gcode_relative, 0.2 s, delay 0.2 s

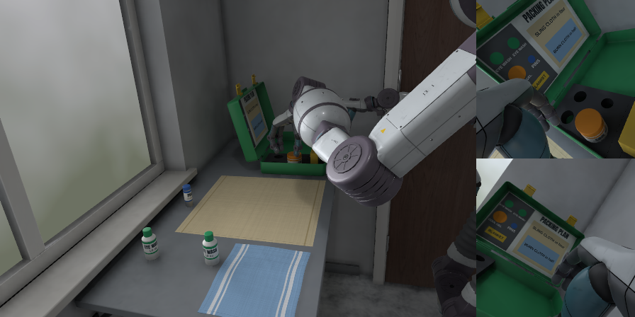R 475 -494 115, 62 -5 -79, 78 -7 62, 55, tips 21 20 153, 30 96 155, 6 96 154. L 595 -186 113, 0 0 -100, -86 51 0, 57, tips 22 -19 153, 30 -97 155, 6 -97 155. Base. Camera 355 994 560, 32 -87 -36, -95 -31 -9

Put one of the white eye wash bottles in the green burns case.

T1 G91 G1 X0.0 Y0.0 Z0.0 A0.0 B0.0 C0.0 S55.7
T2 G91 G1 X8.5 Y46.3 Z1.9 A-0.4 B-0.2 C-1.3 S57.1
